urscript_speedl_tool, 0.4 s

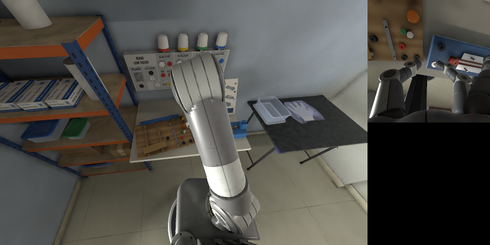R 90 709 516, 0 100 0, 96 0 28, 34, tips 0 -30 176, 30 125 156, 0 27 178, -30 123 159. Base. Camera 1683, 0 79 61, 100 0 0

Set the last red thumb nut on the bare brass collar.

speedl(in_tool([0.013, -0.086, 0.004, 0.01, -0.01, -1.47]), a=5)
rq_move(198)
set_thumb([0.000, 0.000, 0.000])
set_index([0.000, 0.000, 0.000])
set_middle([0.000, 0.000, 0.000])
set_ring([0.000, 0.000, 0.000])
set_base([0.000, 0.000, 0.000])
